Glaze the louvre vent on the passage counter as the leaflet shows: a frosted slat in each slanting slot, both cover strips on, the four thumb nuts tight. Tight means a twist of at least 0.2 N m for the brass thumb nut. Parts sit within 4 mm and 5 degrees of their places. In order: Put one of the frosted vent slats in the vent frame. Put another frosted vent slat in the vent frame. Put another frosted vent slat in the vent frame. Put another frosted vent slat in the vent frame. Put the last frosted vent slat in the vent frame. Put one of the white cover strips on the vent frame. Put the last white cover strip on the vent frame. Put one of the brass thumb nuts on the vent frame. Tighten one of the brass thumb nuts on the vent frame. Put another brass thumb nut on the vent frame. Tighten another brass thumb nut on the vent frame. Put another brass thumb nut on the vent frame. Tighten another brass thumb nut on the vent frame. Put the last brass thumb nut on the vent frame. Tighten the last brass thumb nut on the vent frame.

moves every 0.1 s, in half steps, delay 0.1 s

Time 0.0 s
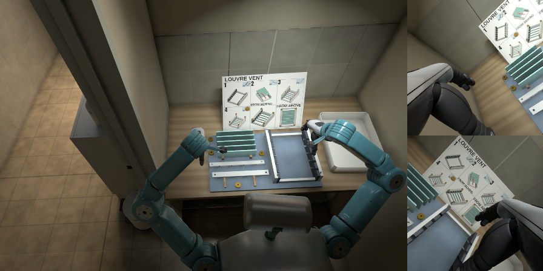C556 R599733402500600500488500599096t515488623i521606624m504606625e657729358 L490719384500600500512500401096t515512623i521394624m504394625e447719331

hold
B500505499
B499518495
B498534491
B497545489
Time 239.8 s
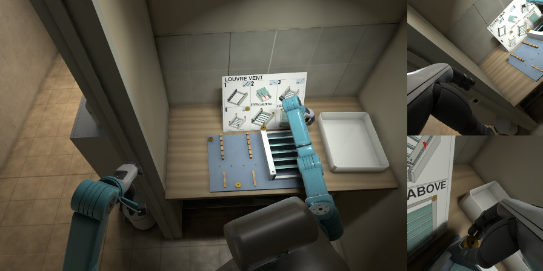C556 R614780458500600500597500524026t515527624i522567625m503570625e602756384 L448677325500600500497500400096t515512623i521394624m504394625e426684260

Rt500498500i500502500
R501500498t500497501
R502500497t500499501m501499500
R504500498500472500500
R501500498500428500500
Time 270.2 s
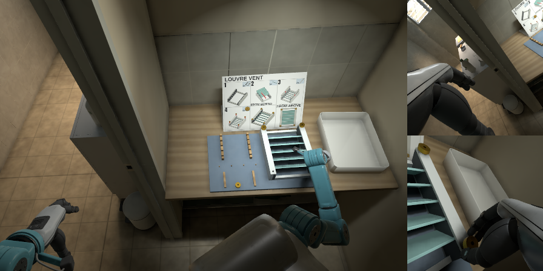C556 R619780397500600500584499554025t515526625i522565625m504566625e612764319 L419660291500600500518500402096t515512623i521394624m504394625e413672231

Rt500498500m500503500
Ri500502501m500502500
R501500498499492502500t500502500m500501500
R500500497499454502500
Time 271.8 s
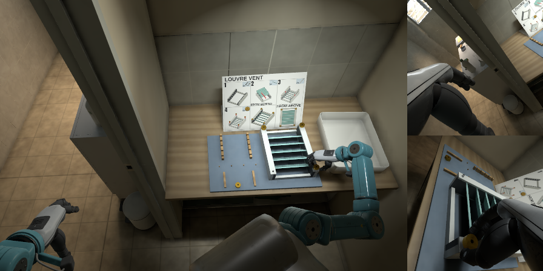C556 R619780396500600500405500531026t515526624i521566625m504567625e631739325 L419659291500600500518500402096t515512623i521394624m504394625e413672231

R500500500498562499500t500501500i500498500m500499500
R501500498498602499500t500505499i500496499m500498500
R500500500500610500500t501510498i500494498m500498499
R500500503502612501500
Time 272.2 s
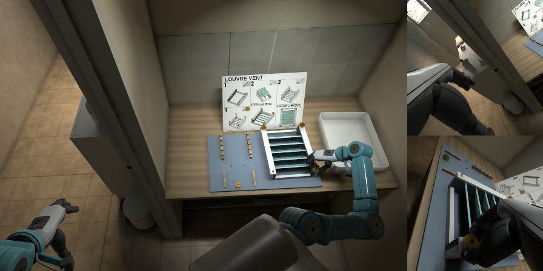C556 R619780396500600499425501567022t515529624i521565625m504565625e629745312 L419659291500600500518500402096t515512623i521394624m504394625e413672231

R499500502502612501500t501510498i499492498m500497499
R499500502502612501500e472540463
R500500503500612500500
R502500501500612500500t501510497i500492498
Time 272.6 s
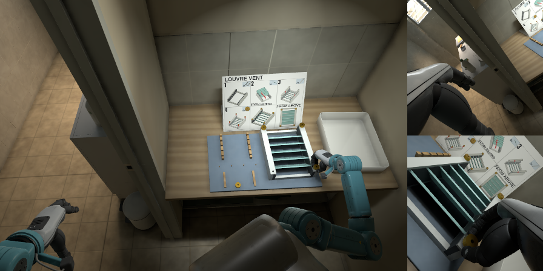C556 R619780396500600500498500600019t515530624i521564625m504563624e624753304 L419660291500600500518500402096t515512623i521394624m504394625e413672232

R502500501500612500500t501508498i500494499
R502500501500614500500t500503500i500498500m500499500
R502498501500598500500t500499500i499500500m500501500
R502500501498522499500t500499500i499501500
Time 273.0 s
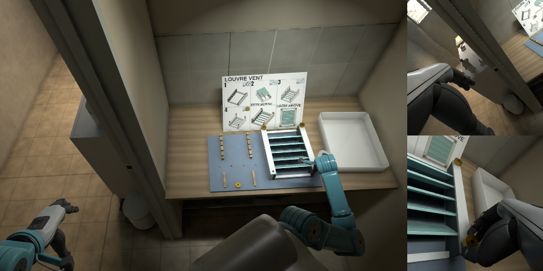C556 R619780396499600501571500570021t514529624i521564626m504564625e616761314 L419659291500600500518500402096t515512623i521394624m504394625e413672232

R503502500498440499500t501499500i500502500m500502500
R502502497498396499500t501498500i500503500m500503500
R502500497500388500500
R500500500500388500500
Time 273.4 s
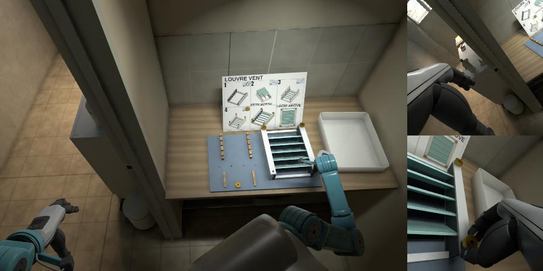C556 R619780396500600500546500589024t515527624i521566626m504566625e620757308 L419659291500600500518500402096t515512623i521394624m504394625e413672232

R500500500502388501500i500501500m500501500
R503500500502386501500i500501500e533452518
R503498500502386501500t500499500i500501500m500501501
R502498501502388501500
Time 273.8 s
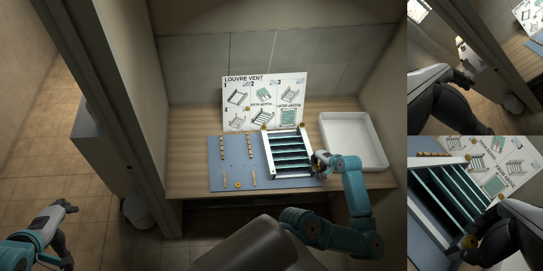C556 R619780396501600499456501590027t515526624i521568626m504568625e630744308 L419659291500600500518500402096t515512623i521394624m504394625e413672231

R502500501500388500500t500503500i500497500m501498501
R500500500500388500500m501499500
R499498502500404500500t501508499i500495499m500498499
R499500502500480500500t500501500i500499500m500499500
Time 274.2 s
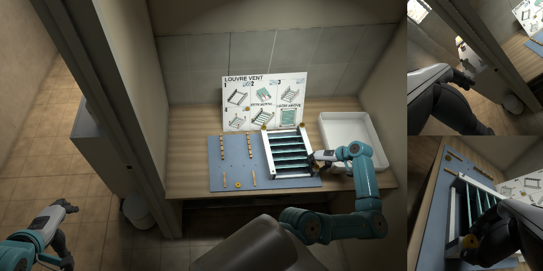C556 R619780396500600500405500531024t515527624i521566626m504567626e632737325 L419659291500600500518500402096t515512623i521394624m504394625e413672231

R500500500500562500500t500504499i500497499m500498499
R501500498500602500500t500508498i500495499m500497500
R500500500500612500500t501512497i500492498m500496499
R499500502500612500500
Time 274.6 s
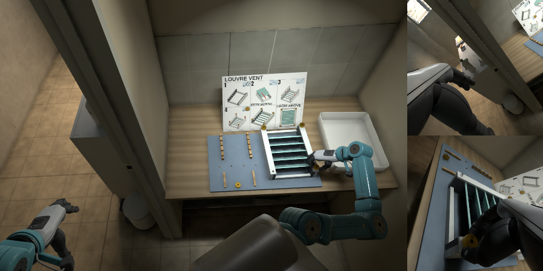C556 R619780396500600500419500559021t515529624i521565625m504565625e631741316 L419659291500600500518500402096t515512623i521394624m504394625e413672231

R499498502502612501500t502511497i499492498m500497499e482530439
R500500500502612501500
R499500502502612501500
R500500503500612500500t502509498i500493498
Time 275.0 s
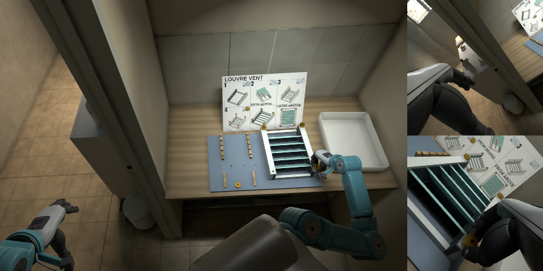C556 R619780396500600500498500600019t514530624i521564625m504563625e626749303 L419659291500600500518500402096t515512623i521394624m504394625e413672231

R500500503500612500500t502506499i500495499m500499500
R502498501500612500500t501502500i500498500
R502498501500606500500t500500499i500501500m500501500
R502498501500568500500t500499500i500502500m500501500
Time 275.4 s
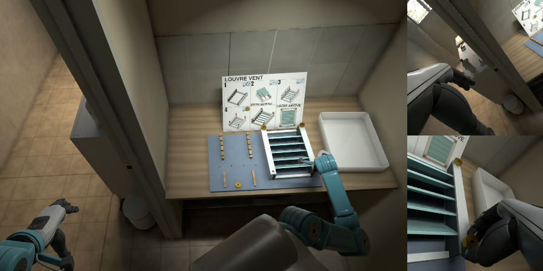C556 R619780396500600500564500577020t514529624i521564626m504563625e621756310 L419659291500600500518500402096t515512623i521394624m504394625e413672231

R502500501498526499500m500502500
hold
hold
hold
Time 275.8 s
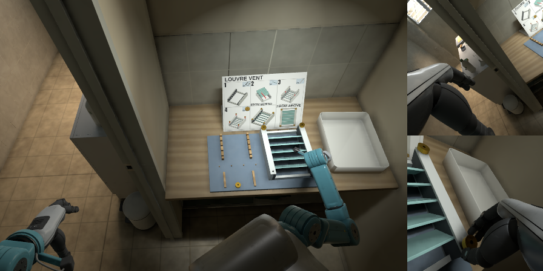C556 R619780397500600501584500554024t514527624i521566626m504565625e618759317 L419659291500600500518500402096t515512623i521394624m504394625e413672231

hold
Rt501501499
R501502498
hold
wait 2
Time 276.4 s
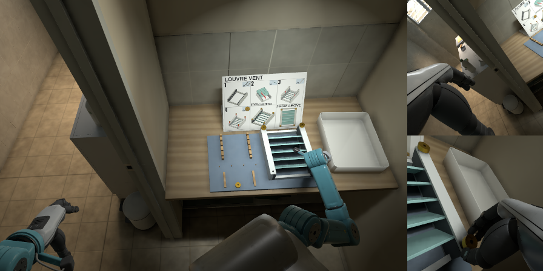C556 R619780396500600500584500555024t515527624i521566626m504565625e618759317 L419660291500600500518500402096t515512623i521394624m504394625e413672231

R500502500500456500500t500499500i499502500m500502500
R499502502500410500500
R500500497500390500500t500499500i500502500
R501498498502386501500
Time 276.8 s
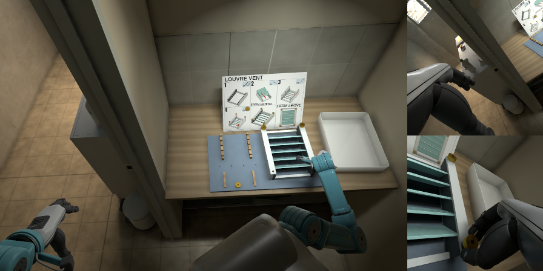C556 R619780396500600499555500584026t515526624i521568626m504567625e621757311 L419660291500600500518500402096t515512623i521394624m504394625e413672231

R500498500502386501500m500501500
R500498500502388501500t500499501i500501500
R502498501502388501500m500501500e531454519
R502498501502388501500
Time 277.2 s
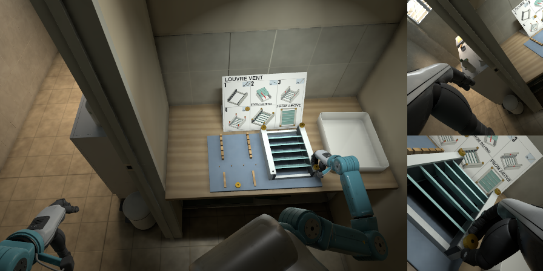C556 R619780396501600499466501594028t514525624i521569626m504568625e630743304 L419660291500600500518500402096t515512623i521394624m504394625e413672231

R502498501502388501500m500501500
R499500502502388501500t501503500i500496500m500497500
R499500502500388500500t501504499i500497499m500499500
R499500502500404500500t501508499i500495499m500498500
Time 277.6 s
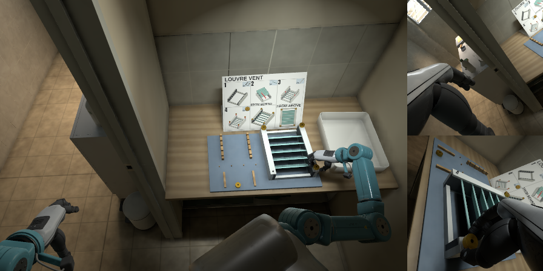C556 R619780396500600500408500539025t515527624i521566625m504567625e633737321 L419659291500600500518500402096t515512623i521394624m504394625e413672232

R500498500500480500500t500503500i500497500m500497500
R500500500498560499500t500503500i500498500m500499500
R501500498498602499500t500508498i500496499m500498499
R500500500500612500500t502511497i500493498m500498499
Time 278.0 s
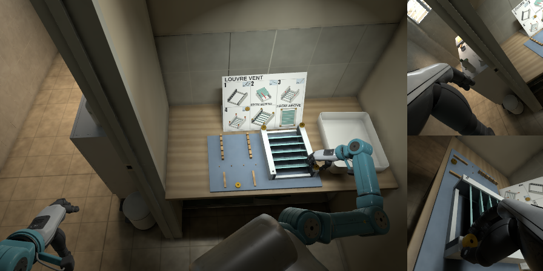C556 R619780396500600499419501559022t514529624i521565625m504565625e633739316 L419659291500600500518500402096t515512623i521394624m504394625e413672232

R500500500502614501500
R497500500502612501500t503511497i499492498m500497499e479536439
R497500500502610501500e464556468
R499500502500612500500
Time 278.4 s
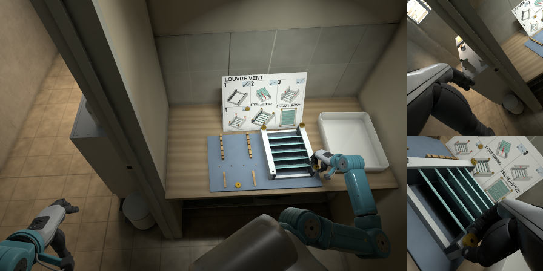C556 R619780396500600499478501597019t514530624i521564625m504563624e630743304 L419659291500600500518500402096t515512623i521394624m504394625e413672232

R499500502500612500500e462554520
R499500502500612500500t502508498i500494498m500499500
R500500503500614500500t501503499i500498499m500499500
R500498503500598500500t500499500i500501500m500501500
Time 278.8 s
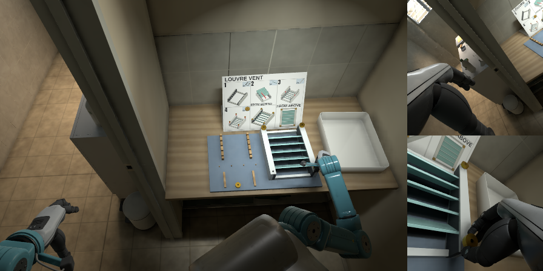C556 R619780396499600500564500577020t514529624i521564625m504563624e620757310 L419659291500600500518500402096t515512623i521394624m504394625e413672231

R499500502498522499500i500502500m500502500
R499500502498440499500t501499500i500503500m500503500
R501502498498398499500t501499500i500503500m500503500
R502500497500388500500t500499500m500502500
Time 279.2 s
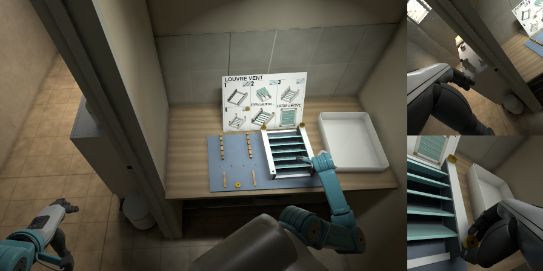C556 R619780397500600500546500589025t515527624i521567625m504565624e622755307 L419659291500600500518500402096t515512623i521394624m504394625e413672231

R501500498500386500500
R500500500500386500500t500499500
R502500501502388501500i500501500m500501500
R503500500500388503500t500499500m500502501
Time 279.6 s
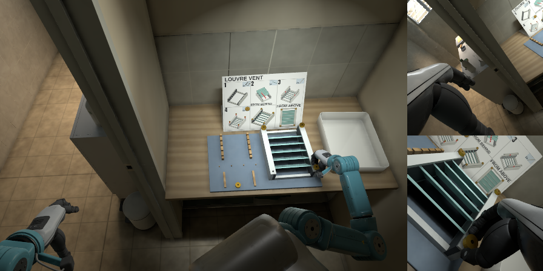C556 R619780396501600499476501597026t515526624i521568625m504567624e629746303 L419660291500600500518500402096t515512623i521394624m504394625e413672231

R502500501500388503500
R499500502500388500500t501502500i500498500m500499501
R500500500500388500500i500499500m501500500
R500498500500402500500t501506499i500497500m501498500
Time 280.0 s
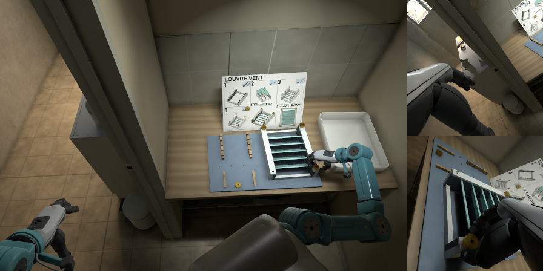C556 R619780396500600500413500549027t515526624i521568625m504568625e633738315 L419659291500600500518500402096t515512623i521394624m504394625e413672231

R499498502500478500500t500503500i500497500m500497500
R500500500498562499500t500502500i500499500m500499500
R500500497500604500500t500506498i500498499m500499499
R500500497500612500500t501510497i500496499m500498499
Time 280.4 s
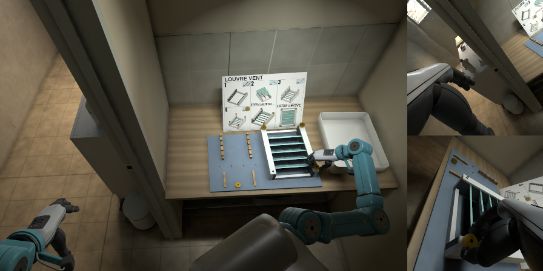C556 R619780396500600500419501559022t515529624i521566625m504566625e633739315 L419659291500600500518500402096t515512623i521394624m504394625e413672231

R500500500500612500500t501510497i500495498
R499500502502612501500t502509498i499494499
R499498502502612501500m500498499e479534463
R498498503502612501500t502509498
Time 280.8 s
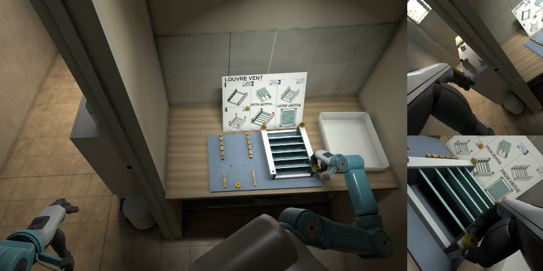C556 R619780396500600499488501599020t514530623i521565625m504564624e630744302 L419659291500600500518500402096t515512623i521394624m504394625e413672231

R498500503500612500500i500493498
R500500503500612500500t502508499i500495499
R500500503500612500500t501503499i500499499m500499500
R500500503500606500500t501500500i500501500m500501500
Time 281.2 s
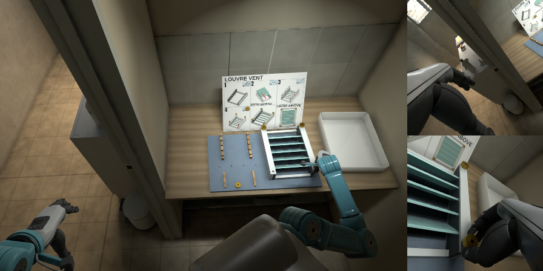C556 R619780396499600500564500577020t513529624i521565625m504564624e623754310 L419659291500600500518500402096t515512623i521394624m504394625e413672231

R502498501498568499500i500502500
R502498501498526499500m500501500
Ri500500501
Rt500502499
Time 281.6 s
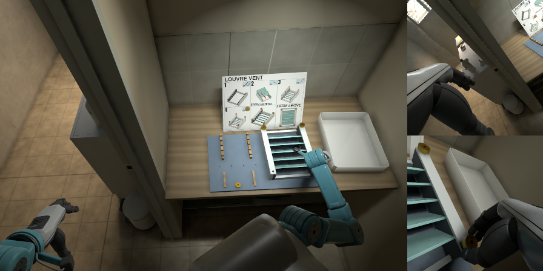C556 R619780397500600501584500554023t514527624i521566625m504565624e620757317 L419659291500600500518500402096t515512623i521394624m504394625e413672231

R500502500498492499500t500500499i500501500m500502500
R500502500498454499500
R500502500500414500500
R500500497500392500500
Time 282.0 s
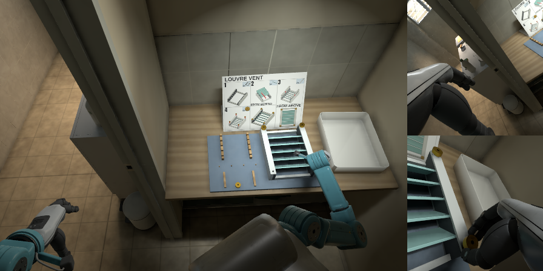C556 R619780397500600500570500572025t514527624i521567625m504566624e621756314 L419660291500600500518500402096t515512623i521394624m504394625e413672231

R501500498500388500500
R501500498502388501500
R501500498500388503500
R503498500502388501500t500499500
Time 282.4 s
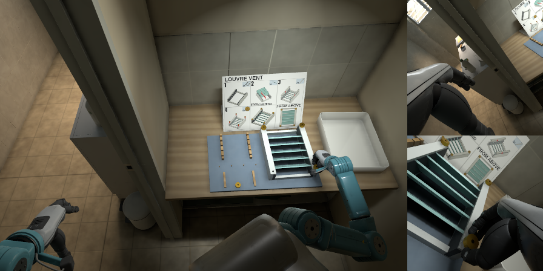C556 R619781396500600499486501599025t514527623i521567625m504567624e631743302 L419660291500600500518500402096t515512623i521394624m504394625e413672231

R503498502502388501500t500499501i500501500m500501501e509486550
R502500501500388503500t501498501m500502501
R499498502500388503500t501500501i500498500m500499501
R499498502502388501500t501501500i500499500m500500501
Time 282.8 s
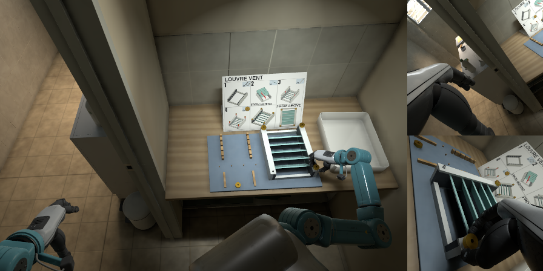C556 R619780396500600500418500557027t515526624i521568625m504568625e633738315 L419659291500600500518500402096t515512623i521394624m504394625e413672231

R499498502500402500500t501506499i500497500m500498500
R500500500500478500500t500504500i500497500m500497500
R500502500498562499500t500503500i500499500m500499500
R500500497498604499500t500507499i500497499m500498499
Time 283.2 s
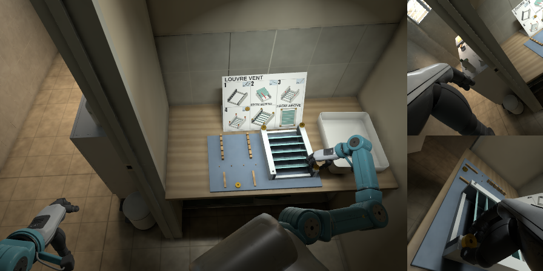C556 R619780396500600500409500541023t514528624i521565625m504565625e632737320 L419660291500600500518500402096t515512623i521394624m504394625e413672232

R500498497500612500500t502511497i499495498m500498498
R500500500501612498500t502510497
R499500502502612501500t502510497i499493498m500497499e485526441
R499498502502612501500m500497500
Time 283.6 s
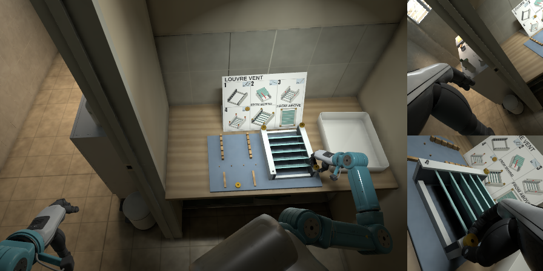C556 R619781396501600499468501595019t515530624i521565625m504564624e631742304 L419660291500600500518500402096t515512623i521394624m504394625e413672231

R499498502502612501500
R500500503500612500500e467552519
R500500503500612500500t501507499i500495499m500498500
R500500503500614500500t501503500i500498500m500499500
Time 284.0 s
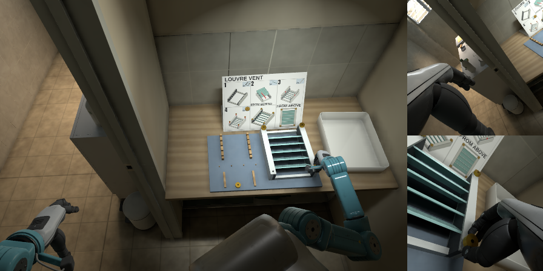C556 R619780396500600500538501593019t515530624i521564625m504563624e626749304 L419660291500600500518500402096t515512623i521394624m504394625e413672232

R502498501500598500500t501500500i500501500m500501500
R502500501498522499500t501500500i500502500m500502500
R500502500498440499500t501499500i500502500m500502500e524474458
R502502497498398499500i500502500m500502500
